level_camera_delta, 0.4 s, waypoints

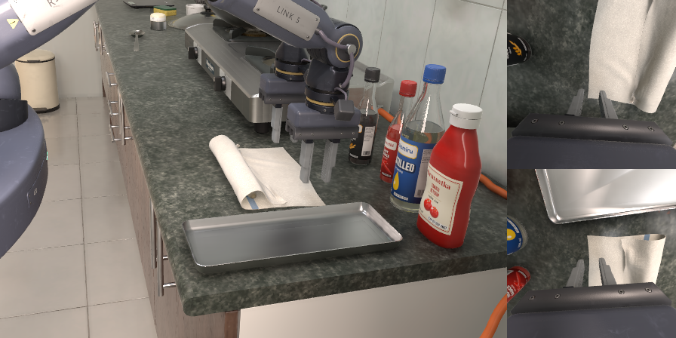R 127 390 840, -2 100 -1, -96 -2 -26, 28. L 84 390 1014, -2 100 0, -96 -2 -27, 28. Base. Camera 425, 2 42 91, 100 -5 0

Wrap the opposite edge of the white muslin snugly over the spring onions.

R498525499 L499525499 B500500500
